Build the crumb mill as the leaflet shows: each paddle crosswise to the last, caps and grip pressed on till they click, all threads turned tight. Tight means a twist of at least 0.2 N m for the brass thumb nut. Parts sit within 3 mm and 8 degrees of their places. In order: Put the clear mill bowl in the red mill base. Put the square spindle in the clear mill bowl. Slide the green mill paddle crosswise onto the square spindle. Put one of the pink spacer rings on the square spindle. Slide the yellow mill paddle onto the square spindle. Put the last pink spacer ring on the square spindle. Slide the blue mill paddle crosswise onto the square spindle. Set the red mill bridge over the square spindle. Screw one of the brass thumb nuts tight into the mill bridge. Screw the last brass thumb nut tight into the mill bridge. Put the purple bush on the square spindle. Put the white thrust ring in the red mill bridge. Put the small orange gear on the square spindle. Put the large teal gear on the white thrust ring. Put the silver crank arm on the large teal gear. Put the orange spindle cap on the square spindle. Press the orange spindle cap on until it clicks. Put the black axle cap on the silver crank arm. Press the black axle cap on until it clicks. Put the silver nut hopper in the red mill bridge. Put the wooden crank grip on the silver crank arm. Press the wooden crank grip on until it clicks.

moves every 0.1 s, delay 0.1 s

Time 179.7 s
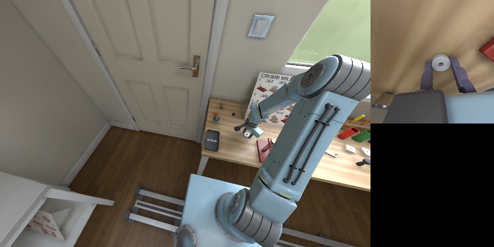C554 R593667354500600500554500416032e587544313

R502482498
R505479496
R510477493
R517473488
R525467483
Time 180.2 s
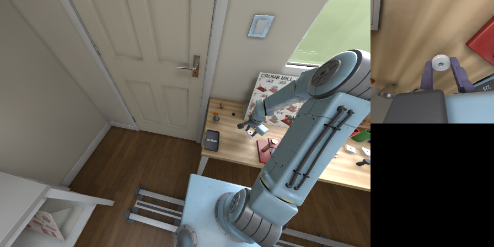C554 R596656351500600500554500416032e587537303

R531461479
R534457476e504481458
R534456476
R535457476
R535458476
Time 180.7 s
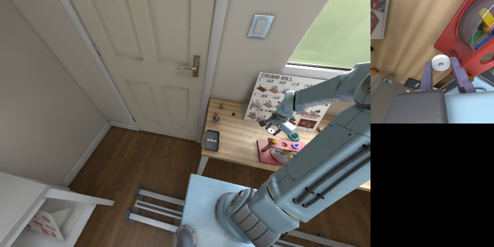C554 R614634339500600500554500416032e587527282

R538464474
R542473472
R542485472
R538497473
R531503478
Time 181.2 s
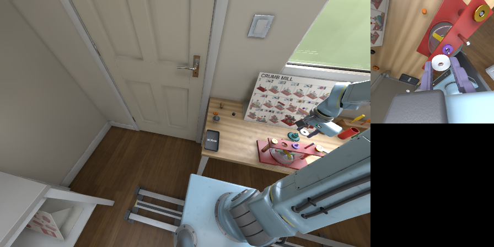C554 R635619325500600500554500416032e589525272

R521505486
R512504492
R505502497
hold
R500500500
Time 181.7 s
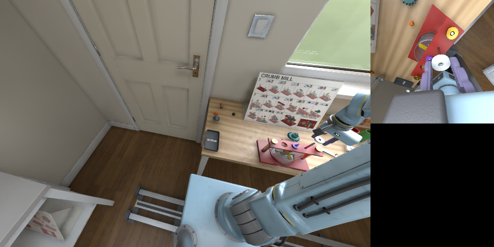C554 R643621319500600500554500416032e593526272

hold
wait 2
R496503498
R492506496
R494509497
R498510499
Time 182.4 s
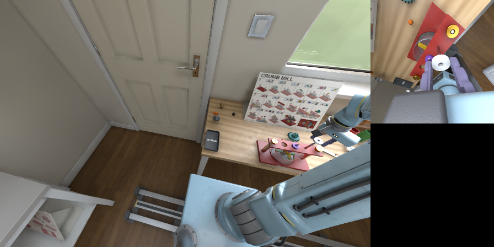C554 R641623318500600500554500416032e592526271

R500510500
R500510500
R499514500
R499519500
R499520499
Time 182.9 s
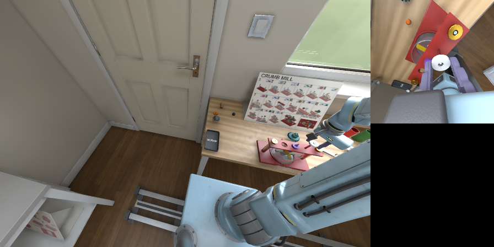C554 R641629318500600500554500416032e595528273

R499520500e512507504
R500518500e511506503
R500515500e508505504
R500508500e504503503
R500502500500500499500e501500500
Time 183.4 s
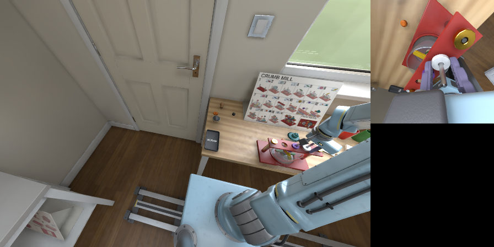C554 R641638318500600500554500416032e599531275

hold
hold
R500501500500500500512
hold
hold
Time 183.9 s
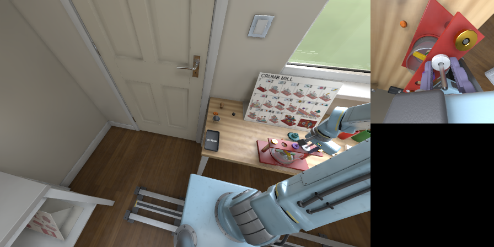C554 R641638318501600500554500416037e600531275

hold
R500500500
R499496501
R498489502
R499477502
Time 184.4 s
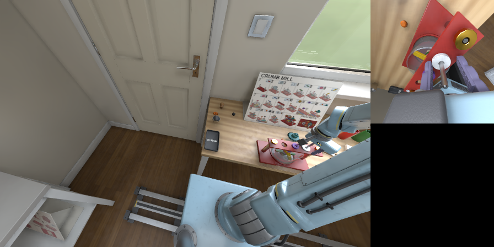C554 R641636318501600500554500416044e598530275

R500469501
R500467500
R499472500500499500500
R495482504500498500500
R489491509499497500500
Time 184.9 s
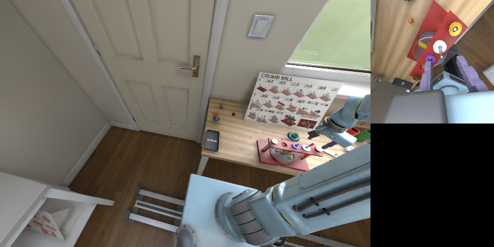C554 R640622319501600500555500416044e591525271

R481498516499494500500
R472502523500492501500
R462505532500490501500
R456506538500488500500
R452506540500487500500
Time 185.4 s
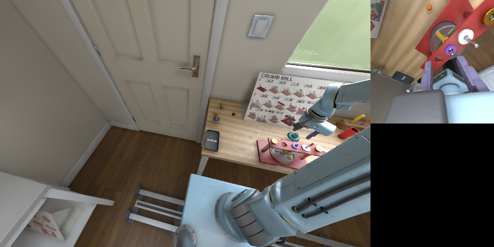C554 R623623333500600499568499426044e586525277

R451506540500487500500
R452507540500486500500
R451508540501486500500e498508523
R453511539501487501500
R453516539500487501500
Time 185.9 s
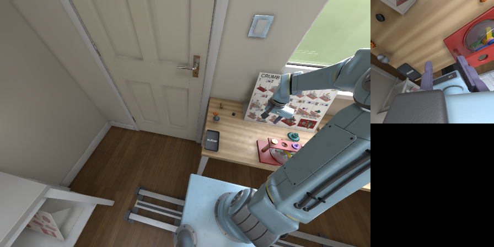C554 R597627355500600500584500446044e584529289

R454521539500487500500
R455524537500488500500
R456526537501488500500
R457528536501488500500
R457528535500488500500
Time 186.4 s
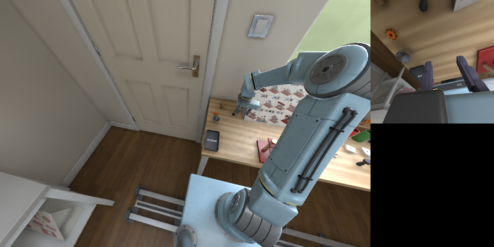C554 R572640375500600500594500467044e579540310

R458527536500489500500
R459526534500489500500
R461526532500489500500
R471521525501492500500e489526525
R479517518501494500500
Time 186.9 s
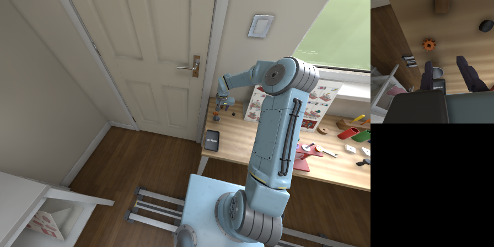C554 R551654392501600499599499487044e571555329

R488515510501496501500
R494514505500498501500
R499509501500499500500
hold
R500500500
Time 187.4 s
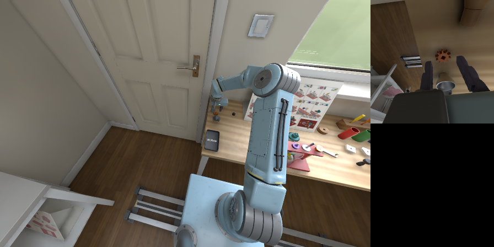C554 R548660395500600500600500491044e569560333

hold
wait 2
R501504498
R502509496
R502513496
R502514498
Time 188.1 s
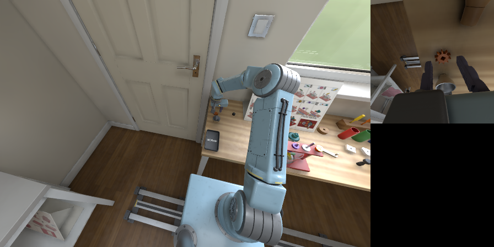C554 R548662394500600500600500491044e570561333

R502512499
R502508499
hold
hold
hold
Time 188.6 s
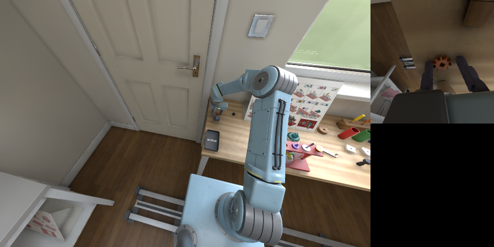C554 R549667393500600500600500491044e570563335

R500500500500500500460
R500500500500500500460
R500500500500500500460
R500500500500500500462
hold
hold
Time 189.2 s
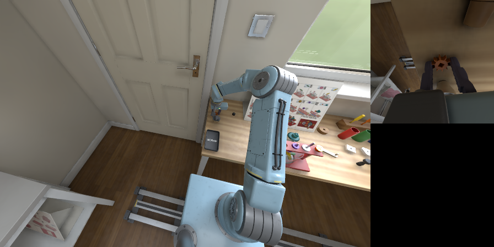C554 R549667393500600500600500491032e570563335

R500495500
R500487500500501500500
R502483498500502500500
R505484496500502500500
R512486490500505500500
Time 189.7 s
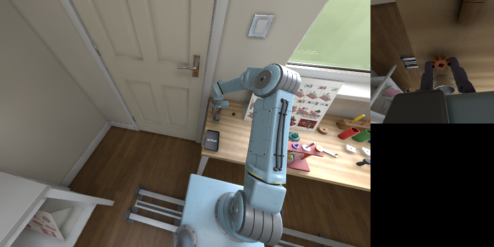C554 R550661393500600500599500489032e570558332

R521487482500508500500
R531486474500511500500
R539484467500513500500
R544481462500515500500
R547480459499517500500e522473462
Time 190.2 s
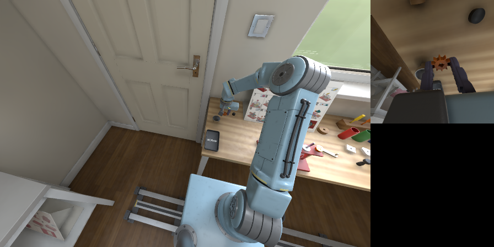C554 R565653380500600500595500470032e578545318

R547480459499517500500
R548480459500517500500
R546480460500516500500
R547480460499516500500
R548480460499517500500
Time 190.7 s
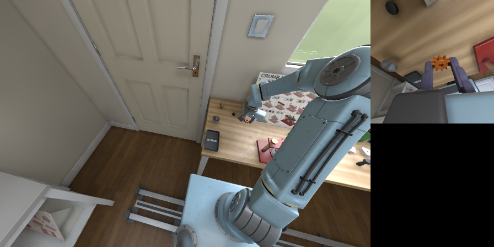C554 R591642358500600500581500442032e586533297

R547480459500517500500
R546480460500516500500
R547480460500516500500
R546481460499517500500
R543482462499516500500
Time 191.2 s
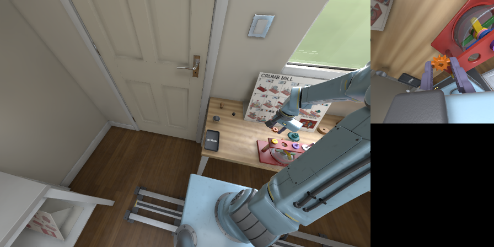C554 R617631336500600500559500419032e587526279

R537484469500513500500e504496480
R529489476500510500500e505498485
R519497484500507500500
R510505492500504500500
R505508496500503500500
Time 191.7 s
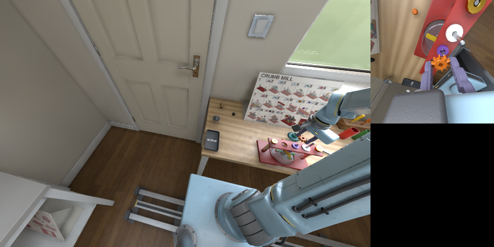C554 R632626322500600500542500409032e590526273

R501506499
R500502500
hold
hold
hold
R498502499500502500500
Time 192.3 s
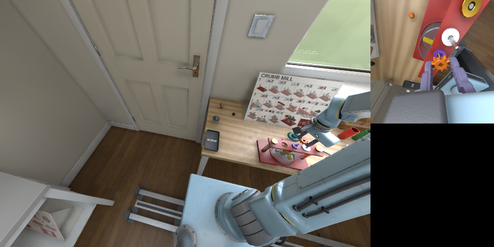C554 R633628322500600500540500408032e590526273

R496504498500505500500
R496506497500505500500
R497508498500503500500
R499509499
R500509500
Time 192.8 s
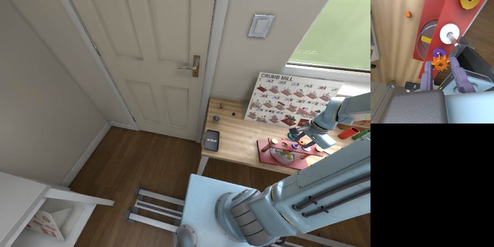C554 R631631321500600500534500406032e591526274

R500509500500501500500
R500509500
R500509500
R500508500
R500505500
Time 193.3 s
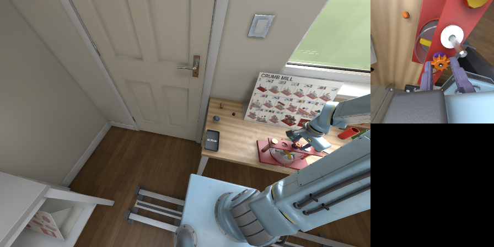C554 R631636321500600500534500406032e593528276

hold
hold
R500501500500500500510
hold
hold
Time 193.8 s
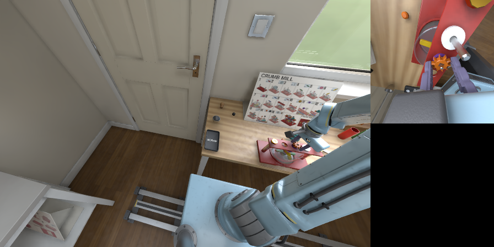C554 R631636321500600500534500406042e593528276

hold
R500498500
R500494502
R500487502
R499479501500499500500
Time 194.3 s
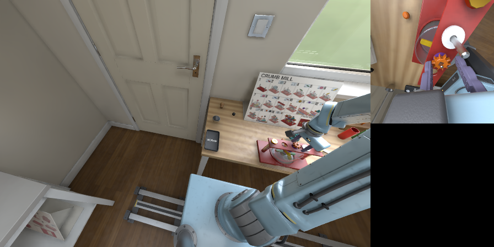C554 R631633321500600500534500406042e592527276

R502476502
R506479506500499500500
R512482511500498500500
R517481516500496500500
R521484520500496500500
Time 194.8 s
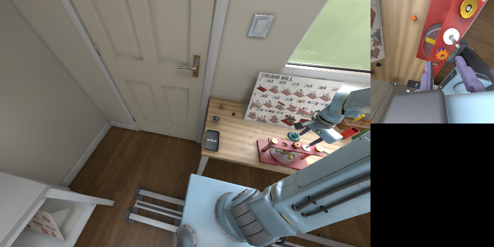C554 R636622326500600500537500407042e590526275

R523493522500496500500
R524505521500496500500
R523517520500496500500
R523528521500495500500e531523518
R526536525500495500500
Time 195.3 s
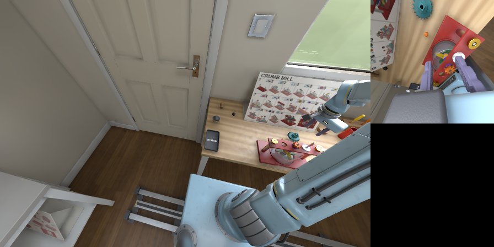C554 R649627337500600499545500411042e603535283

R529541526500495500500
R528542527501495500500
R525536522501496499500
R520531518500496499500
R513525513500497500500
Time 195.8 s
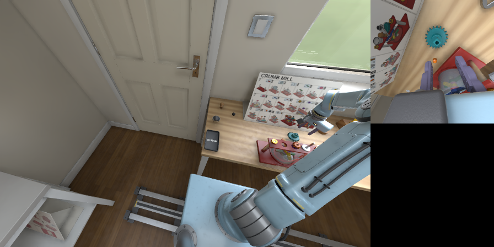C554 R662647350500600499553500415042e618554296

R507518506
R503511501
hold
R500501500
hold
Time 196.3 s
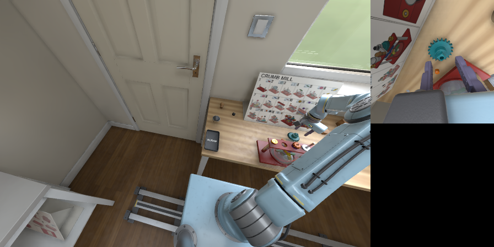C554 R664653352500600500553500415042e620558298

hold
hold
R498507497500499500497
R496515495
R497520496
R499522498
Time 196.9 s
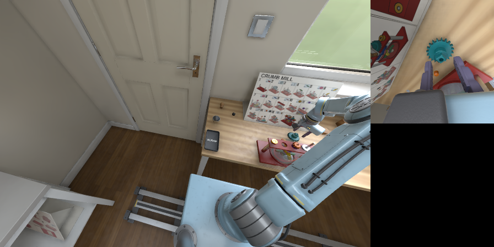C554 R663658350500600500554500416039e621559298

R500519499
R501512499
R500505499
R500502499
hold
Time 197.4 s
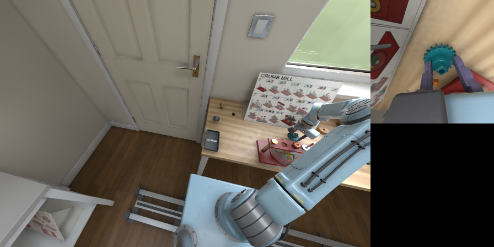C554 R663664350500600500554500416039e623562299

hold
R500500500500500500461
hold
hold
hold
hold
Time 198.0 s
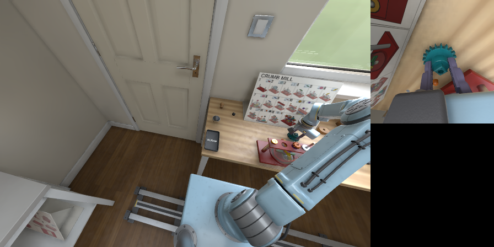C554 R663664350500600500554500416028e623562299

hold
R500495500
R500487500
R499479499
R497475496500498500500
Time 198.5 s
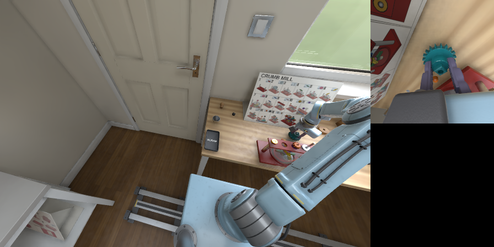C554 R663659350500600500554500416028e621560298

R494469491500497500500e491479484
R490463485500496500500
R487455481500495500500
R486450478500494500500
R484450476500494500500
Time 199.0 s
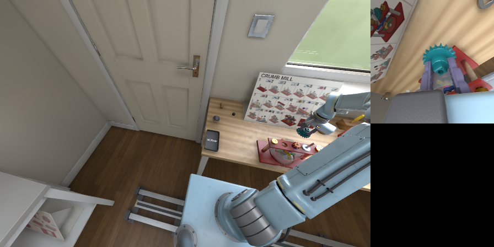C554 R657637341500600500561500421028e612544287

R482454473499494500500
R480460471499493501500
R479469468500492501500
R481478470500492500500
R484486476499494500500
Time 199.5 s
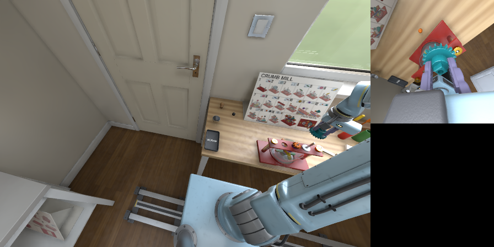C554 R647617326500600500571500429028e597529273

R489495484499496501500
R494504490500497501500
R498508496
hold
R500501500
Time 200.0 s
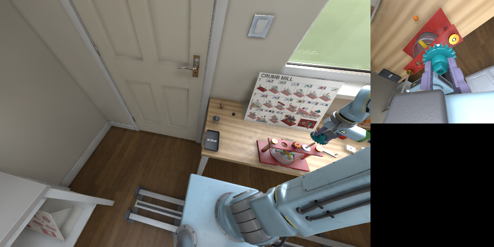C554 R644618320499600500574501433028e594527270

hold
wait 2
R496502495
R493504491
R493505491
R496507495e501499496
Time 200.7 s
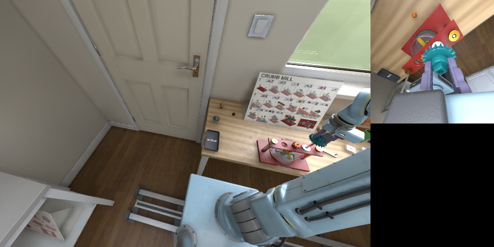C554 R642620318499600500574500433028e592526268

R498509497e504501498
R499510499e504502500
R499511500
R500513500
R501516500
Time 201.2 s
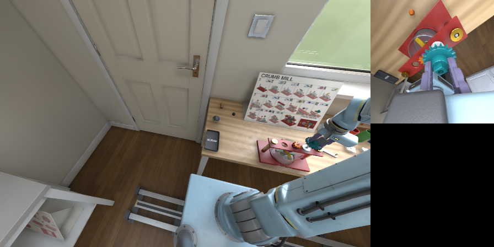C554 R641625317499600500574500433028e595527269

R500519501
R500518500
R500514500
R500507500
R500502500
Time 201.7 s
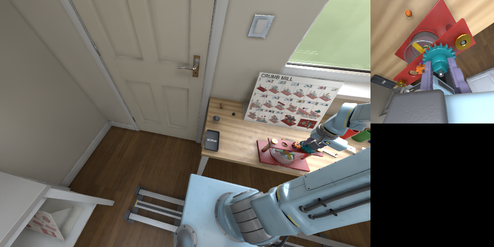C554 R641633317499600500574500433028e599529271

hold
hold
R500501500500500500517
hold
hold
hold
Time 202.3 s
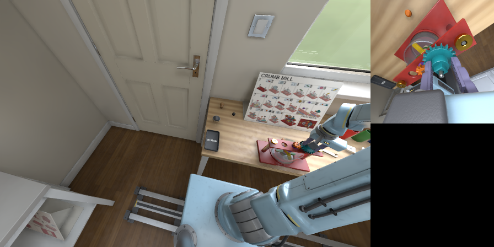C554 R641633317499600500574500433045e599529271

R500497500
R499492501
R498484501
R499475501
R501473500500499500500
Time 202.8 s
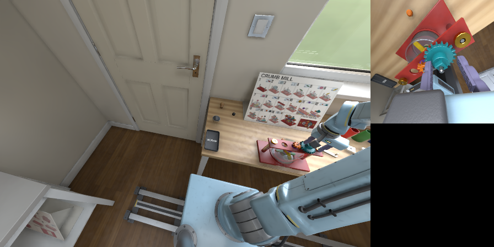C554 R640629317499600500574500433045e595527269

R503479501500497500500
R508488502500493500500
R515497503500489500500
R525504505500484500500
R534508507500478500500
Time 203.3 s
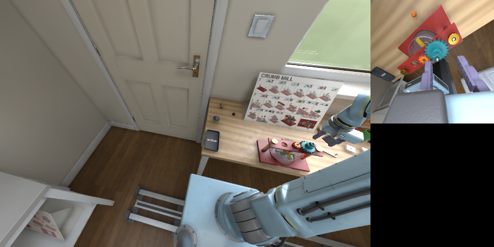C554 R646621318500600500582500443045e598528269

R540512508500475500500e537522502
R543517508500472500500
R543525508500472499500
R542535509500473499500
R541543509500474500500
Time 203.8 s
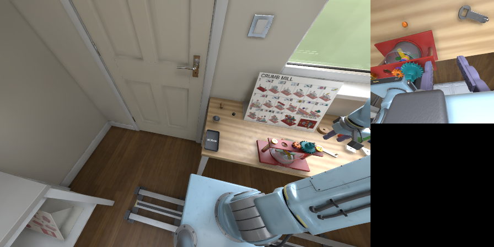C554 R667631323500600500599500489045e619544272

R539547508500475500500
R534545507500477499500
R527539506500480499500
R519530504501486499500
R509521502501492499500
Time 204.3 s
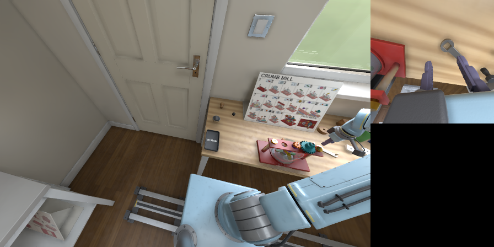C554 R685653327499600500595501530045e635564276

R503513501
R501507501500499500500
hold
hold
hold
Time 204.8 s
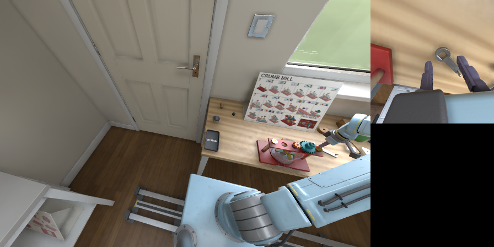C554 R687658327500600500594500535045e637567277

hold
R501506499
R502512498
R503516498
R503516498
R502514499e506510499
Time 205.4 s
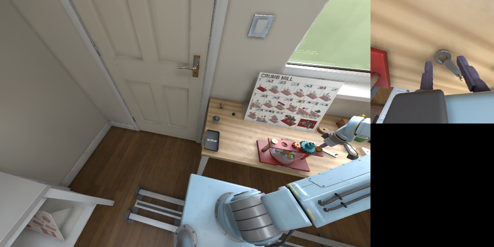C554 R688663326500600500594500535045e639570277

R502509501e505508499
hold
hold
R500500500
hold
